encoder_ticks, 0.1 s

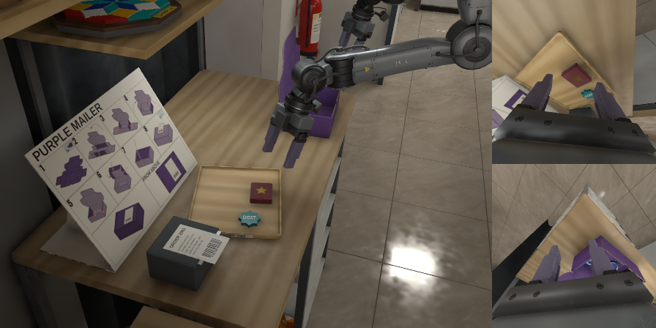R joints -16 17 -29 112 -6 -79 -18, 322 -129 160, 21 2 -98, -82 54 -16, 50. L joints -16 0 16 95 22 -62 25, 339 446 101, 19 31 -93, -86 50 -1, 73. Torso joints 759. Base. Camera 16 1374 771, 33 -74 -58, -91 -41 1
1867,2241,1722,3321,1978,1151,1841,50,1867,2053,2226,3125,2297,1342,2329,73,759,0,0,2048

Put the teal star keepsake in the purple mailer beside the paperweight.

1867,2240,1722,3320,1977,1151,1840,50,1929,2069,2300,3053,2289,1332,2354,73,759,0,0,2048
